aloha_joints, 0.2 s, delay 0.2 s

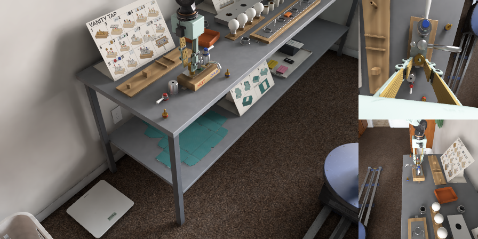R joints -32 56 71 0 53 -58, 850 504 915, 0 -1 -100, -100 1 0, 41. Torso joints 151. Base. Camera -36 1519 1842, 50 -52 -69, -75 -66 -5
[-0.553, 0.979, 1.247, -0.007, 0.923, -1.006, 0.24, 0.151, 0.000, 0.000, 0.000]

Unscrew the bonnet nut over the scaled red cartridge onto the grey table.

[-0.535, 0.946, 1.326, -0.002, 0.869, -1.028, 0.23, 0.151, 0.000, 0.000, -0.001]
